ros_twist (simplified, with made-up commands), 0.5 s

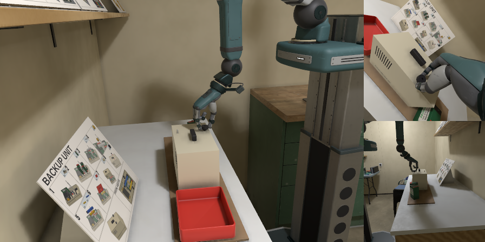R 483 31 188, 0 -2 -100, 100 7 0, 11, tips 15 28 125, 15 65 126, 6 44 74. Camera 785 1007 587, -20 -92 -35, -97 23 -5

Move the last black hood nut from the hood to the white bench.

twist: {linear: {x: 0.000, y: 0.000, z: 0.000}, angular: {x: 0.00, y: 0.00, z: 0.00}}
gripper: {position: 0.000}
thumb: {thumb_x: 0.002, thumb_y: 0.024, thumb_z: -0.008}
index: {index_x: 0.004, index_y: -0.027, index_z: -0.010}
middle: {middle_x: 0.000, middle_y: 0.000, middle_z: -0.008}
